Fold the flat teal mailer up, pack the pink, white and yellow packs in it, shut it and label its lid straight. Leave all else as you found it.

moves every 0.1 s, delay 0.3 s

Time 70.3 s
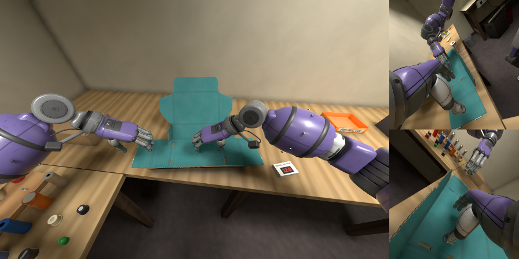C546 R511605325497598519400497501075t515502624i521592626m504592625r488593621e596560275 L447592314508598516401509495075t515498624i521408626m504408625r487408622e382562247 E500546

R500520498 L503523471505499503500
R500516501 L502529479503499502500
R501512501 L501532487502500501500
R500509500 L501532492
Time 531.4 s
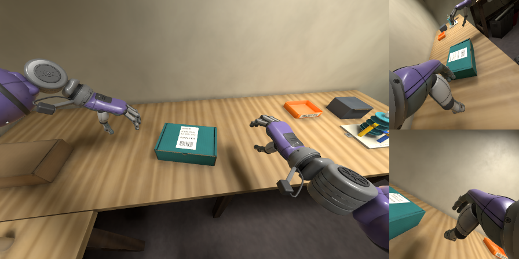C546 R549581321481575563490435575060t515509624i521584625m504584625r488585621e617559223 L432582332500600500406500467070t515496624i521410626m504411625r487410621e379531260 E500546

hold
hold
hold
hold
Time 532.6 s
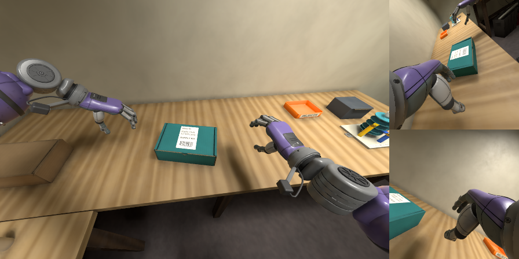C546 R549581321482575563490435575060t515509624i521584625m504584625r488585621e617559223 L430582332500600500406500465070t515496624i521410626m504411625r487410621e378531259 E500546

done
